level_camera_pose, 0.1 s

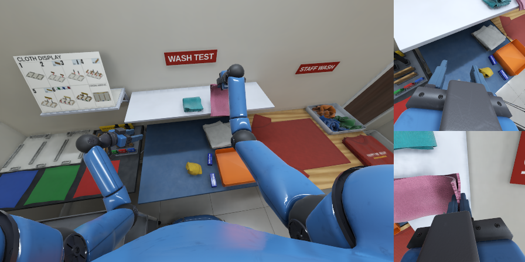R 145 472 738, -15 72 68, -14 -70 70, 8. L -333 576 427, 42 62 66, 85 0 -53, 58. Base. Head -6 52. Camera 1761, 0 79 62, 100 0 0
R536618435485572568486430570008 L417644357542562566585500447058 B500500500 E500500

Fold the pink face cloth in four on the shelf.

R536619438485572568486430570000
